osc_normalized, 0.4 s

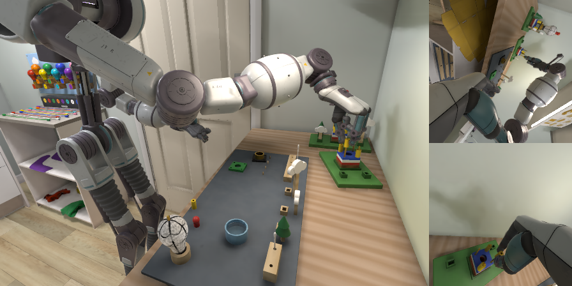R 851 29 120, 5 -4 -100, 72 -69 6, 1, tips 22 42 153, 24 71 155, 9 56 78. L 319 127 146, 30 -72 62, -69 29 66, 119, tips 21 14 152, 30 -130 154, 6 -130 154. Base. Camera 632 -689 415, -26 88 -40, 96 25 -7

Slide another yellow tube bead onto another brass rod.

[-0.002, -0.001, -0.062, 0.000, 0.000, 0.000, 1.00, 0.000, 0.000, 0.000, 0.000, 0.000, 0.000, 0.000, 0.000, 0.000, 0.000, 0.000, 0.000, 0.000, 0.000, 0.000, -1.00, 0.000, 0.000, 0.000, 0.000, 0.000, 0.000, 0.000, 0.000, 0.000, 0.000, 0.000, 0.000]
